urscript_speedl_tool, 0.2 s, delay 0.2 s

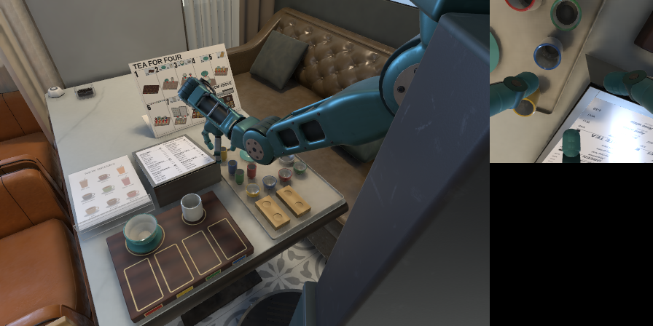R -69 606 694, 0 100 0, -90 -1 -43, 67, tips 0 -42 153, 36 21 153, -36 21 152. Base. Camera 726, 1 69 72, 100 -2 0

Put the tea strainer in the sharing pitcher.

speedl(in_tool([-0.018, -0.232, 0.012, 0.02, -0.02, 0.46]), a=5)
rq_move(139)
set_thumb([0.000, 0.000, 0.000])
set_index([0.000, 0.000, 0.000])
set_middle([0.000, 0.000, 0.000])
set_base([0.000, 0.000, 0.00])
